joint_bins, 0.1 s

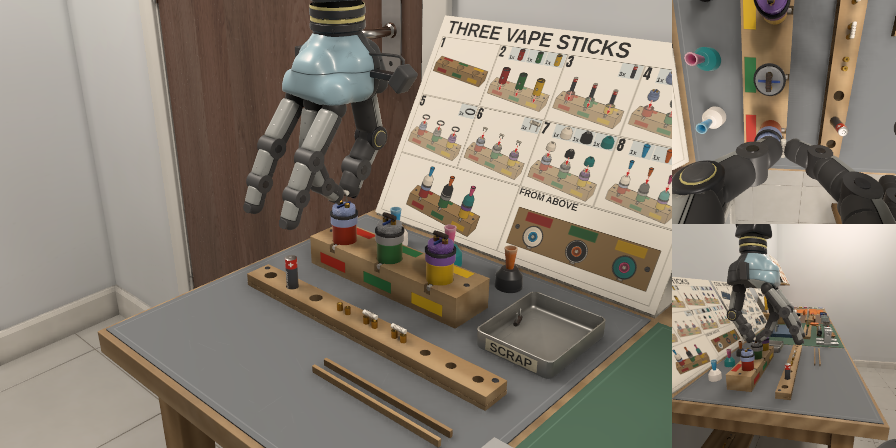R joints 18 50 59 106 -52 55 -121, 646 264 124, 0 1 -100, -99 -12 0, 1, tips 0 -14 176, 30 106 171, 0 10 178, -30 106 170. Torso joints 499. Camera 145 -393 448, 54 73 -42, 79 -61 -3

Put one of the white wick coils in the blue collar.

125 130 126 125 127 128 128 0 128 128 128 128 128 128 128 128 128 128 128 128 128
